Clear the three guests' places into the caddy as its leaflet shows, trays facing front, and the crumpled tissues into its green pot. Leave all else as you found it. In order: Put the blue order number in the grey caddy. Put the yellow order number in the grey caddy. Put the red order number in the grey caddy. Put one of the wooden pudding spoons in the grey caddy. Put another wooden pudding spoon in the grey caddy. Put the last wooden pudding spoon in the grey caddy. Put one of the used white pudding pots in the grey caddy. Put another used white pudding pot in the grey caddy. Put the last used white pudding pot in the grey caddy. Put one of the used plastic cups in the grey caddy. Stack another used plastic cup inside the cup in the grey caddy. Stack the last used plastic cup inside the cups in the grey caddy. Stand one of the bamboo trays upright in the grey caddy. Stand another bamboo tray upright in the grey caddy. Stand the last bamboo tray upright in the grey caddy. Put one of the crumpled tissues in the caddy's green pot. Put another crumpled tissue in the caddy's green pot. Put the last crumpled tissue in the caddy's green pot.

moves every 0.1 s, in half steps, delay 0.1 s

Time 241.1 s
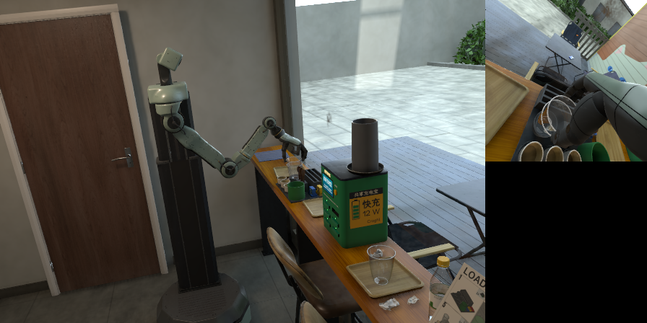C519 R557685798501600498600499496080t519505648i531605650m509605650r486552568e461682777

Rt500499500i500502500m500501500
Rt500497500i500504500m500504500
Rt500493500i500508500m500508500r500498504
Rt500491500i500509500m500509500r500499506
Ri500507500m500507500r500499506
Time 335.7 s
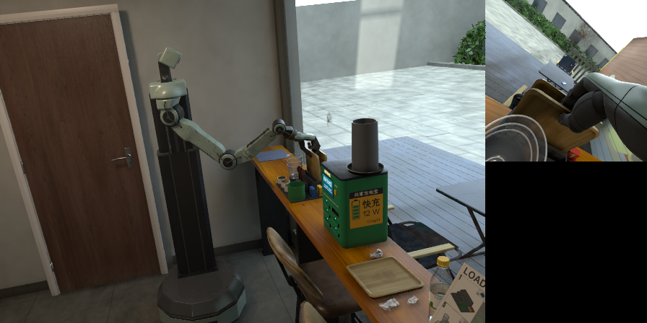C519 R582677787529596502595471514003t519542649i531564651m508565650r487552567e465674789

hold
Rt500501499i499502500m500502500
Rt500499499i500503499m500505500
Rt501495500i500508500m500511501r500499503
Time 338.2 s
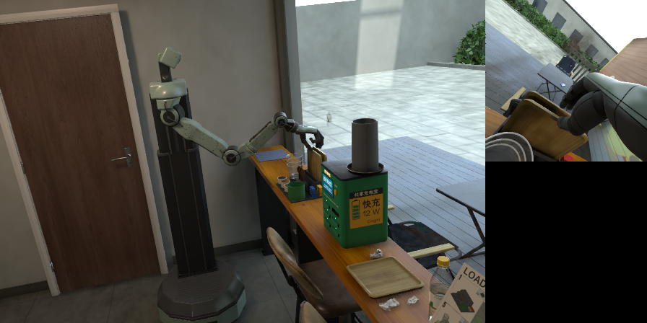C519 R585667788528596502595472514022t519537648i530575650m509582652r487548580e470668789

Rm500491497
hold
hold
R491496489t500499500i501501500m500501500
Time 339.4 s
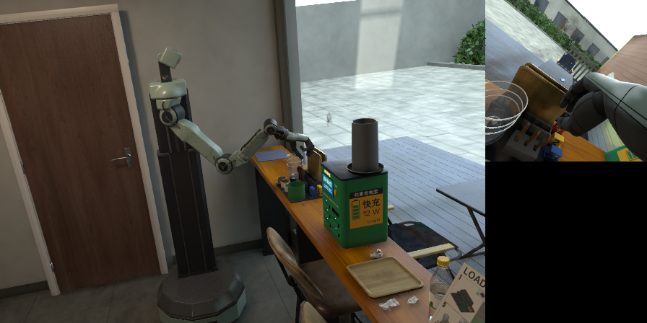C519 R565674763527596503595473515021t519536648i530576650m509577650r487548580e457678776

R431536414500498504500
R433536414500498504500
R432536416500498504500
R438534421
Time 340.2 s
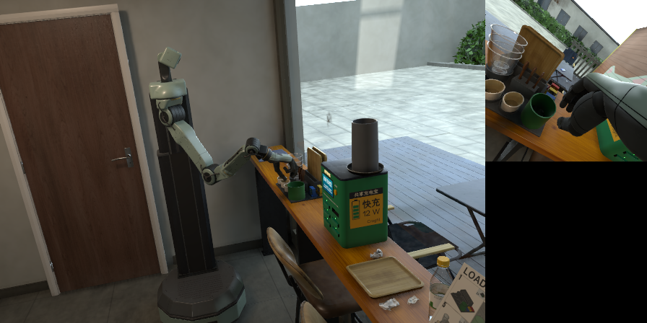C519 R539688730523597504596476516021t519536648i530576650m509577650r487548580e440685763

R477514467
R488506483
R496502496
hold
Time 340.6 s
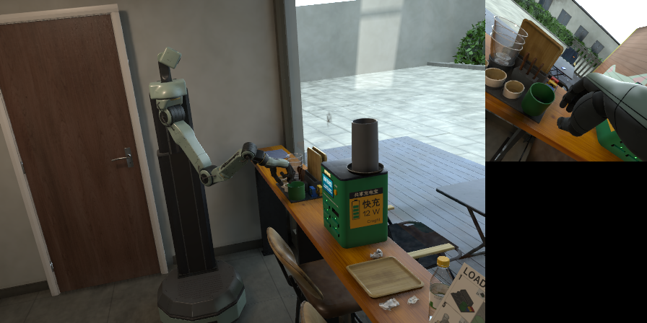C519 R535690726523597504596477517021t519536648i530576650m509577650r487548580e438685761

hold
hold
B503500500
B508500500
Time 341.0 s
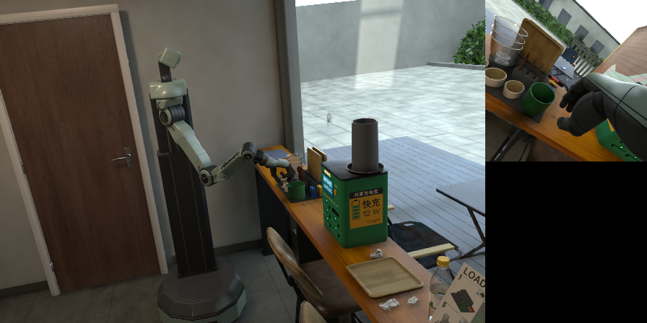C519 R535690725523597504596477517021t519536648i530576650m509577650r487548580e438685761

B514500500
R500502496 B519500500
B525500500
B530500500
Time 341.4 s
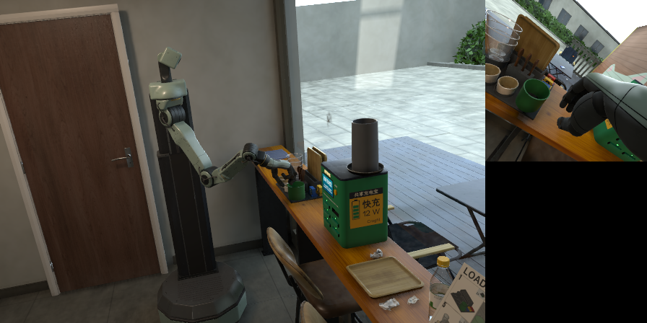C519 R537690717523597504596477517021t519536648i530576650m509577650r487548580e440685753

B535500500
B540500499
B545500499
B549500500
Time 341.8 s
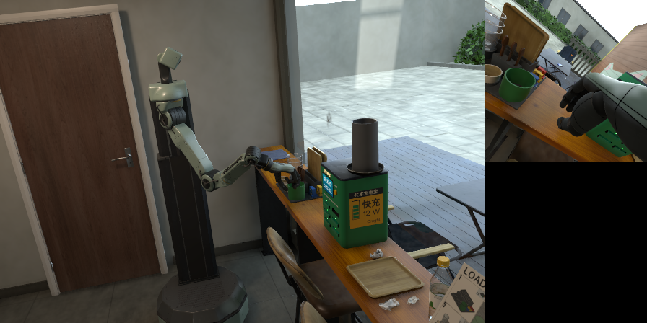C519 R540690697523597504596477517021t519536648i530576650m509577650r487548580e443685735

B552500500
B555500499
B557500499
B560500500
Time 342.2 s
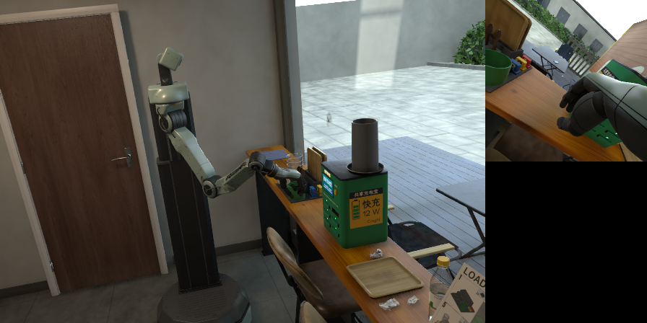C519 R545690672523597504596477517021t519536648i530576650m509577650r487548580e447685711

B562500500
B563500500
B564500499
B564500499
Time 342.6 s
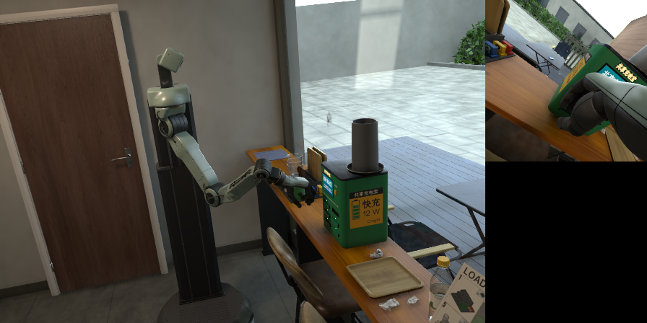C519 R549690644523597504596477517021t519536648i530576650m509577650r487548580e452685684

B564500499
B563500500
B562500500
B560500500
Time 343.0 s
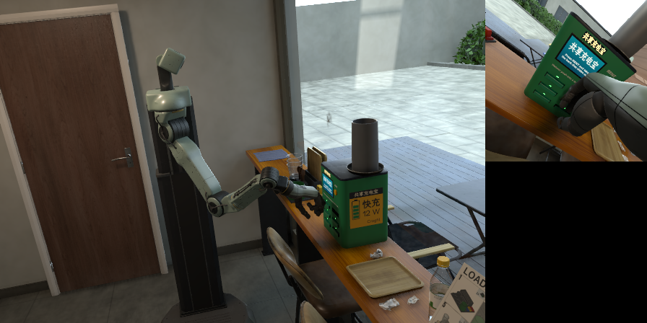C519 R554690619523597504596477517021t519536648i530576650m509577650r487548580e456685656

B558500499
B555500499
B552500500
B548500500
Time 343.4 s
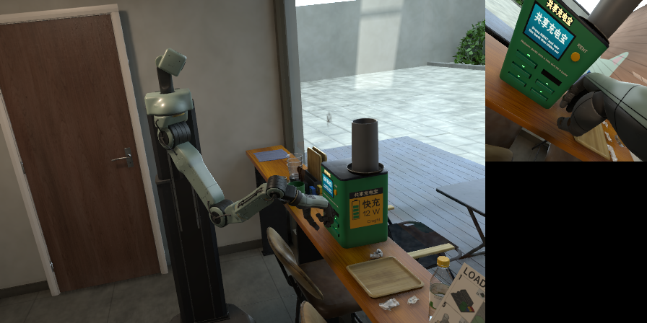C519 R558690595523597504596477517021t519536648i530576650m509577650r487548580e461685631

B544500500
B539500499
B535500499
B530500500
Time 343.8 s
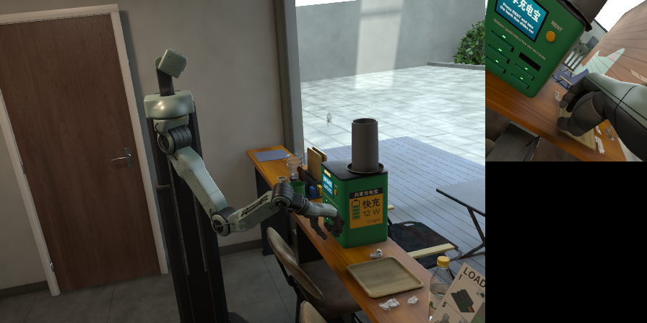C519 R561690575523597504596477517021t519536648i530576650m509577650r487548580e464685613

B524500500
B519500500
B514500500
B508500500
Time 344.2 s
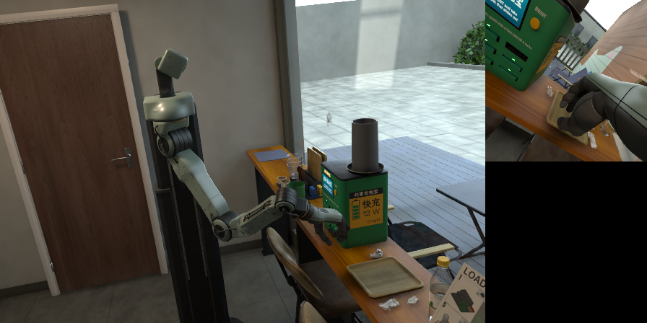C519 R562690567523597504596477517021t519536648i530576650m509577650r487548580e465685605

hold
hold
R509508489
R521518472500498502500
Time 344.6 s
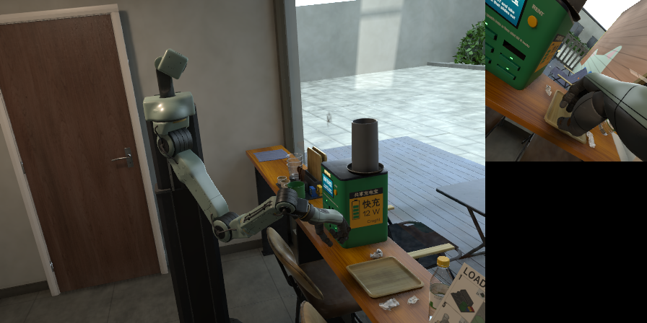C519 R564692566522597504596477517021t519536648i530576650m509577650r487548580e466684603

R528528459500498504500
R535532451500498504500
R539534448498498504500
R542534444498498504500
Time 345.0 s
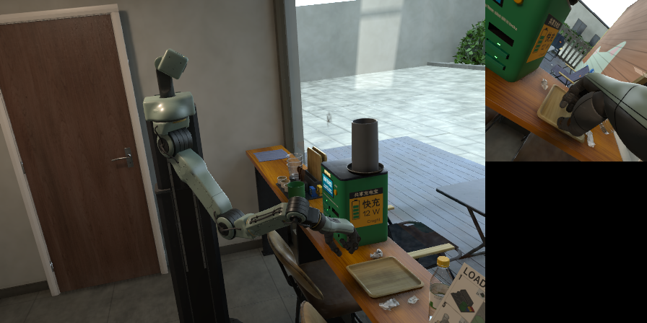C519 R571698556519598504596481519021t519536648i530576650m509577650r487548580e471677597

R535542451
R526548460498500502500
R514548477
R505540492
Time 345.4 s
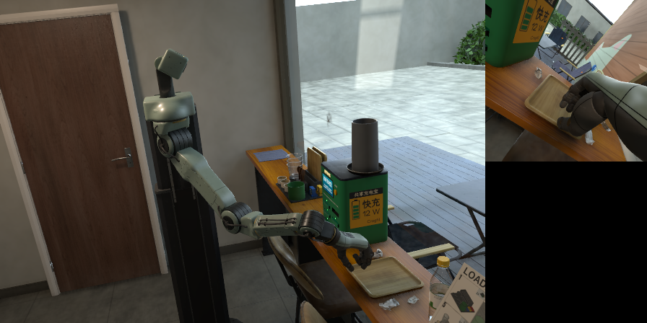C519 R577709547516599504597483520021t519536648i530576650m509577650r487548580e476670592

R500524500
R500508502
hold
hold
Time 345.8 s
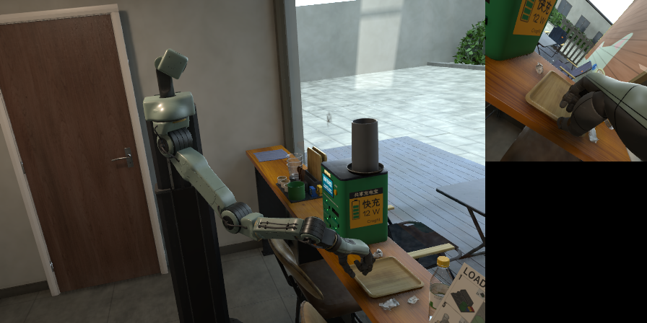C519 R577711548517598504597483520021t519536648i530576650m509577650r487548580e476670592

R500510502
R500522504
R500526502
R500524500
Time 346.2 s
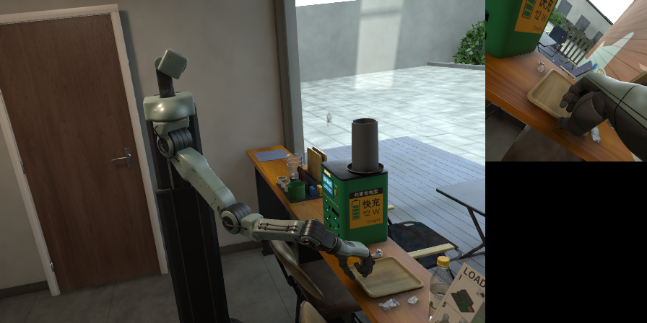C519 R577715548517598504597483520021t519536648i530576650m509577650r487548580e475671593

R498520500
R498516500
R492508499
R482502498
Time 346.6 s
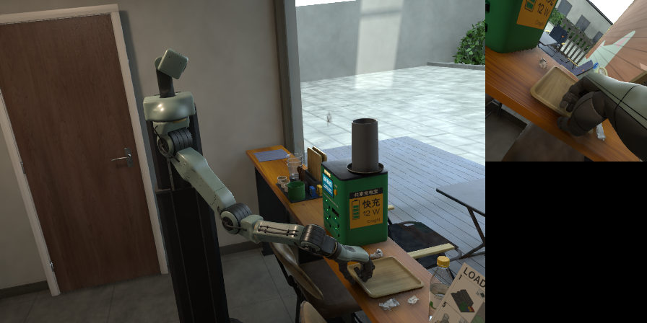C519 R576719548517598504597483519021t519536648i530576650m509577650r487548580e475672593

R474500495
R471500493
R465500493500502500500
R461500492m499499500
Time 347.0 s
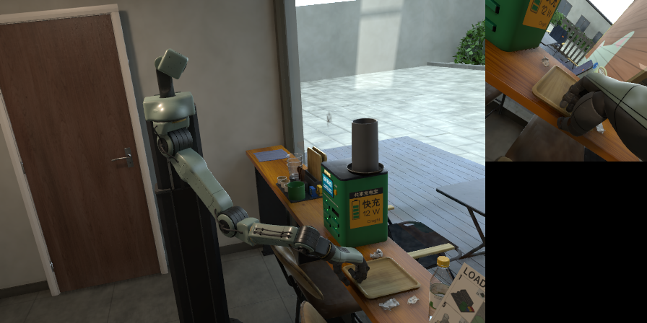C519 R568719546518598503597482519021t519536648i531576650m509577650r487548580e470676594

R456502494
R457500492
R463502492
R468502495
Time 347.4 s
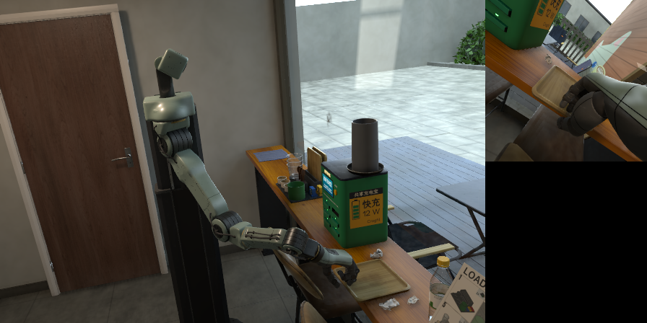C519 R561719545518598503597482519021t519536648i531576650m508577650r487548580e464680595

R474500495
R480500496
hold
R496500500m501499500
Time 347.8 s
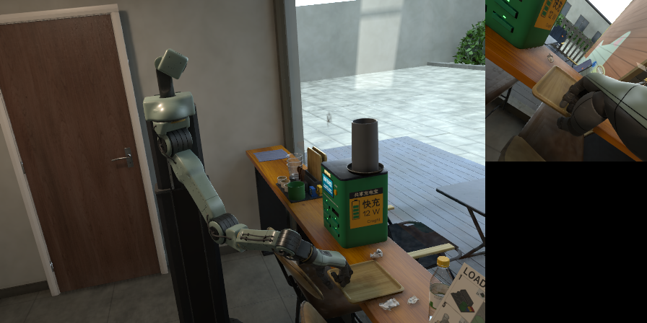C519 R556719544517598503597482519021t519536648i531576650m508577650r487548580e462682595

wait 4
R498502500
R498502498m499499499
hold
hold
Ri501499500
hold
R500490500502502500500
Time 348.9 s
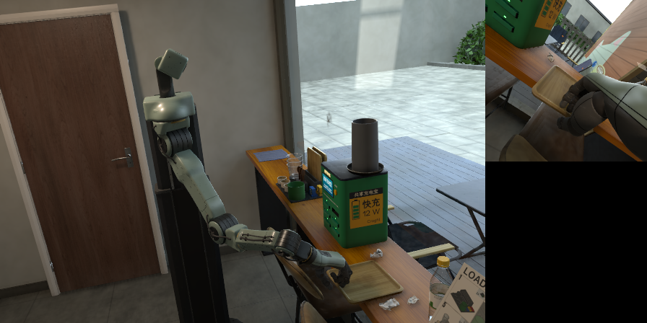C519 R556719544517598503597482519021t519536648i531576650m508576649r487548580e462682595

R500474500506506503500m500499500
R500466498510512503500t500496501i499504500m500504501
R500474498516516506500t500494501i499506500m500506501
R498482498523522508500t500495500
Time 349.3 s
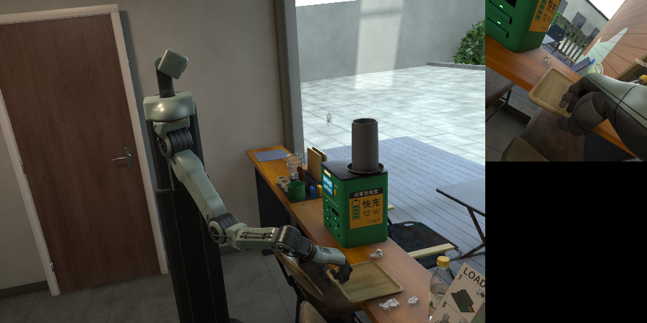C519 R556714544516598508598483511024t519534649i531578650m508578650r487548580e463681594

R498484496527526509500
R496486496529528509500
R494488497529530511500
R494490497529532511500
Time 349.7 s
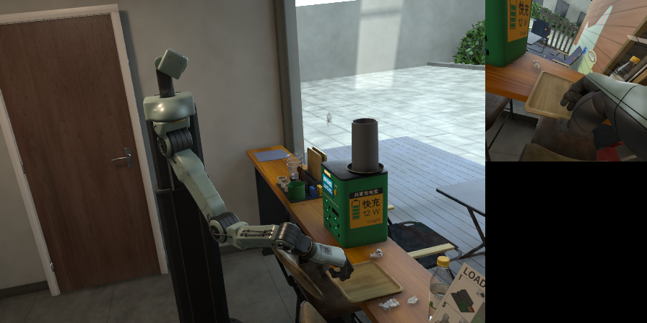C519 R555710544512595528599492485032t519531648i531582650m508582650r487548580e463679592

R494490497529534509500
R494490497531534509500
R492492497531532511500
R492492497529532511500
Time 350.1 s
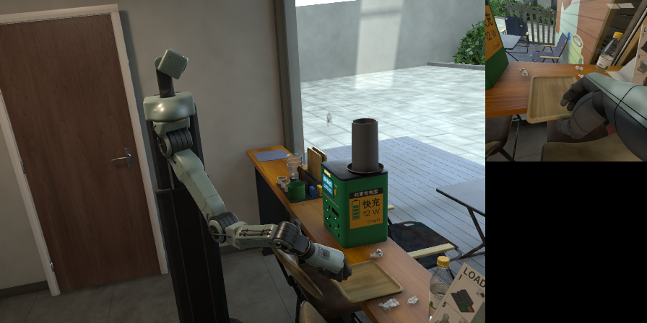C519 R554708544515587547591506460032t519531648i531582650m508582650r487548580e463678591

R492494497527532511500
R492494497527534511500
R490494497529534511500
R488496499529534509500
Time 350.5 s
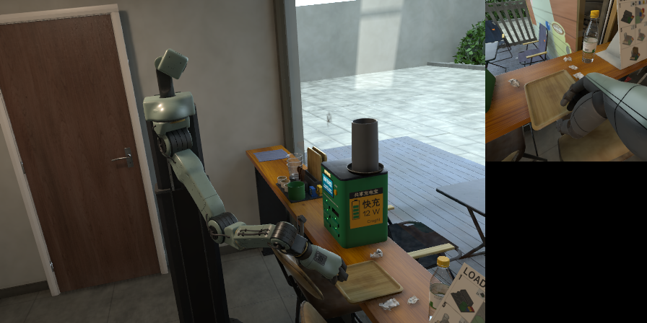C519 R552706544521578559579522443032t519531648i531582650m508582650r487548580e462679590

R488496497527534509500
R488498497527534511500
R486500497527534511500
R486504497527534511500
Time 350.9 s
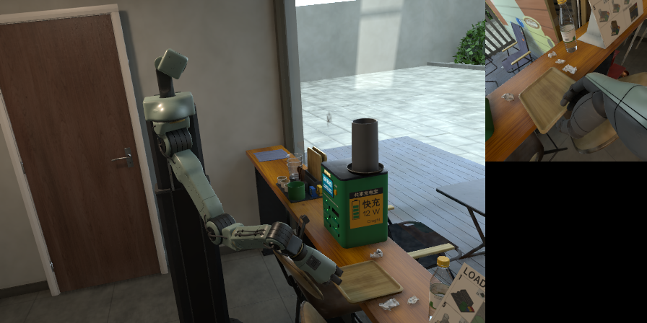C519 R550705544534565568556544430032t519531648i531582650m508582650r487548580e459681591

R486506497527534509500
R488508497527536509500
R490512499525536508500
R492516499525536510500
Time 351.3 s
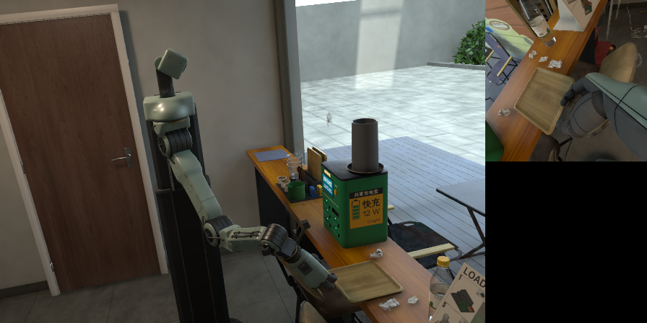C519 R548706543550553569533562429032t519531648i531582650m508582650r487548580e457683593

R494516499525536510500
R496518500525536508500
R496520500525536508500
R496520500525536508500
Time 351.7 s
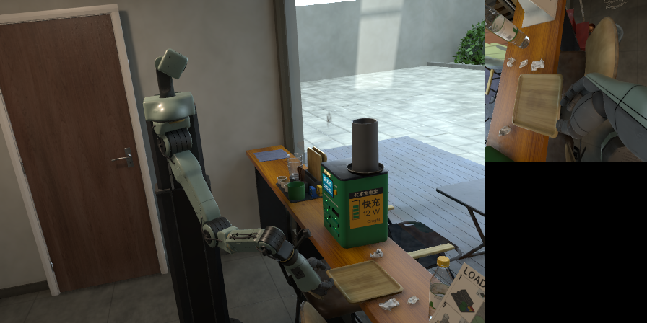C519 R547710543565544562508577437032t519531648i531582650m508582650r487548580e455686596

R496520502525536508500
R498520502525536510500
R498518502523536510500
R498520502523538508500
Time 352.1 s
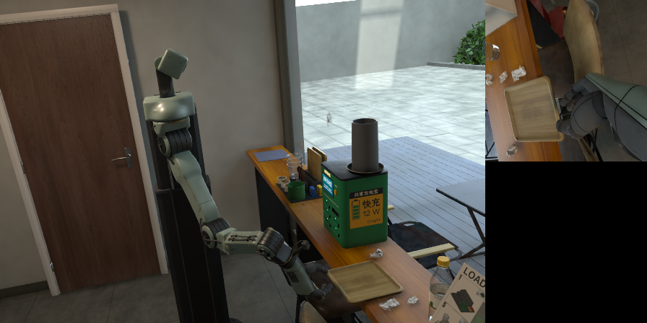C519 R547714543577539551489587451032t519531648i531582650m508582650r487548580e454688598

R498520502523538508500
R500520502523536508500
R500518502521534508500
R502516502517530508500
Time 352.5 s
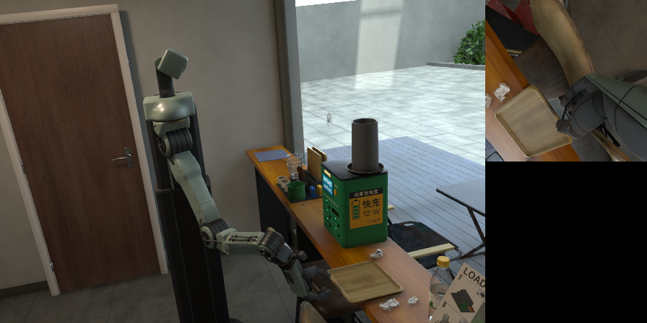C519 R547718542587536534472592473032t519531648i531582650m508582650r487548580e453689601

R504514504516526506500
R504512504512520505500
R506512503510516505500
R508508501506510503500
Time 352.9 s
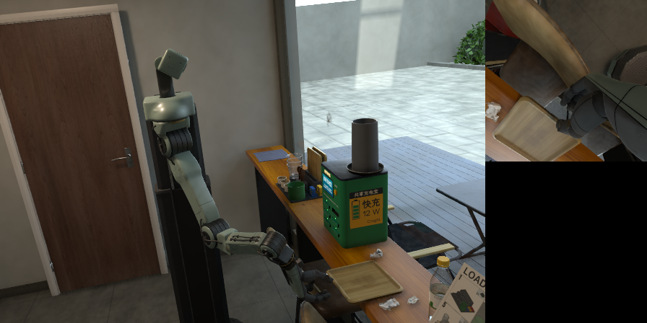C519 R549722542590537520464593491032t519531648i531582650m508582650r487548580e453690603

R504504500502504500500
hold
hold
hold
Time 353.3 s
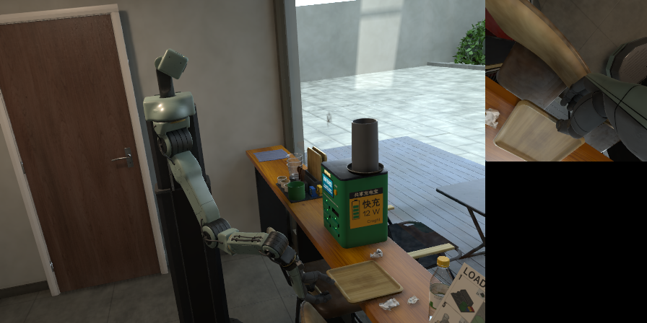C519 R549722542591537519464593492032t519531648i531582650m508582650r487548580e454690603

R512500501
R526502505
R534502505
R534502505
